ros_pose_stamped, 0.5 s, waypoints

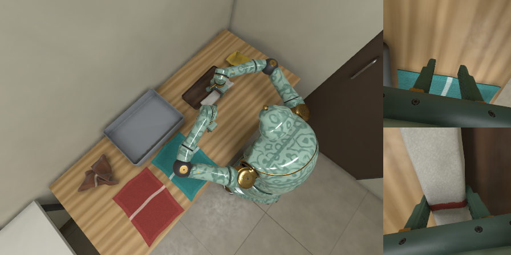R 616 -98 45, 0 -1 -100, 100 2 0, 55. L 489 160 121, -1 2 -100, -100 -1 1, 39. Base. Camera 273 464 1180, 25 -22 -94, -71 -70 -2
right_pose: {position: {x: 0.6164, y: -0.0980, z: 0.0447}, orientation: {x: 0.700, y: 0.714, z: -0.004, w: 0.001}}
right_gripper: {position: 0.0548}
left_pose: {position: {x: 0.4893, y: 0.1599, z: 0.1211}, orientation: {x: -0.712, y: 0.702, z: 0.009, w: 0.004}}
left_gripper: {position: 0.0392}
base: {forward: 0.0000, left: 0.0000, turn_left: 0.000}

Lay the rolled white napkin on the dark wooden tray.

right_pose: {position: {x: 0.6547, y: -0.0968, z: 0.0438}, orientation: {x: 0.701, y: 0.714, z: -0.003, w: 0.002}}
right_gripper: {position: 0.0532}
left_pose: {position: {x: 0.4892, y: 0.1599, z: 0.1211}, orientation: {x: -0.712, y: 0.702, z: 0.008, w: 0.003}}
base: {forward: 0.0001, left: 0.0002, turn_left: 0.000}
